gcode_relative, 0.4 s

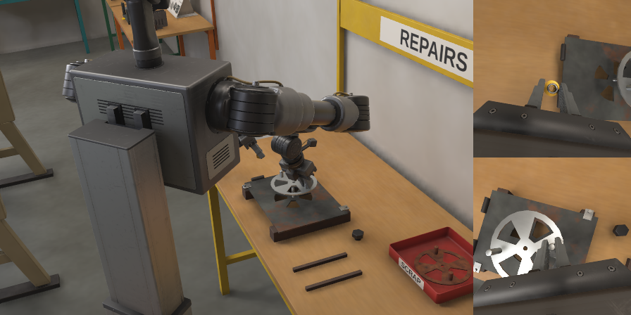R 539 -164 136, 43 -10 -90, -21 -98 1, 12. L 676 90 134, 35 -38 -86, -73 -68 0, 29. Base. Camera -863 -826 1095, 73 49 -48, 51 -85 -9

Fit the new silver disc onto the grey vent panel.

T1 G91 G1 X10.4 Y8.8 Z-19.7 A0.0 B0.0 C0.0 S0.3
T2 G91 G1 X0.0 Y0.0 Z0.0 A0.0 B0.0 C0.0 S0.0
